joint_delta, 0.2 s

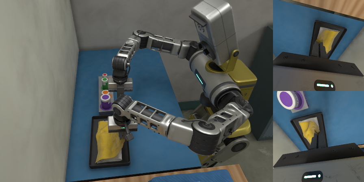R joints 100 23 -88 87 -81 90 -20, 476 -47 939, 5 10 -99, -100 9 -4, 2. L joints 116 36 -112 87 -66 80 -50, 497 167 940, 3 -11 -99, 100 -9 3, 2. Torso joints 308. Base. Camera 555 768 1724, -14 -74 -66, -98 19 0

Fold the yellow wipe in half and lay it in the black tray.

R477510489530499481517501 L481512490531491487515501 B500500500
